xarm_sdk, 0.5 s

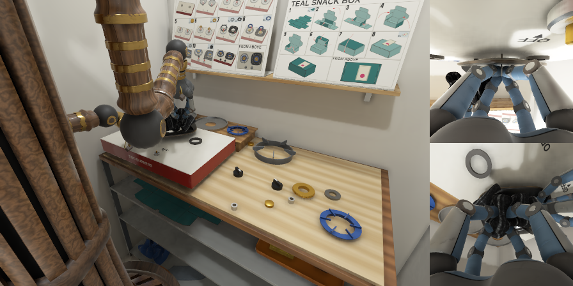R 543 -200 1013, 19 8 -98, 40 90 15, 18, tips 0 -20 175, 18 2 175, -6 18 176, -22 -4 177. L 524 -86 943, 79 -33 -52, -7 79 -61, 1, tips 0 12 174, 9 -1 179, -1 -9 178, -9 2 179. Base. Camera -374 -473 1362, 88 11 -47, 12 -99 -1
right.set_servo_cartesian([542.5, -200.0, 1012.7, 171.2, 8.1, 154.7])
right.set_gripper_position(79)
right.move_thumb(0.0, -19.6, 174.9)
right.move_index(18.0, 2.2, 174.9)
right.move_middle(-5.9, 18.2, 176.2)
right.move_ring(-22.2, -3.5, 176.7)
left.set_servo_cartesian([524.4, -86.1, 943.5, -130.5, 37.0, -139.7])
left.set_gripper_position(6)
left.move_thumb(0.0, 11.5, 173.6)
left.move_index(9.2, -0.8, 178.5)
left.move_middle(-1.2, -9.4, 178.1)
left.move_ring(-9.3, 1.8, 178.6)
base.move(0.0, 0.0, 0.0)

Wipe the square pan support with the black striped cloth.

right.set_servo_cartesian([599.3, -108.4, 1004.7, 176.7, 1.9, 150.1])
right.set_gripper_position(15)
right.move_thumb(0.0, 11.3, 151.8)
right.move_index(-24.7, 0.4, 137.1)
right.move_middle(0.0, -27.8, 135.2)
right.move_ring(25.3, -0.1, 136.4)
left.set_servo_cartesian([524.4, -84.3, 939.3, -131.1, 36.8, -140.0])
left.set_gripper_position(0)
left.move_thumb(0.0, -15.5, 151.6)
left.move_index(-41.8, -0.4, 126.5)
left.move_middle(0.3, 39.9, 127.5)
left.move_ring(41.5, 0.3, 126.7)
base.move(0.0, 0.1, 0.0)
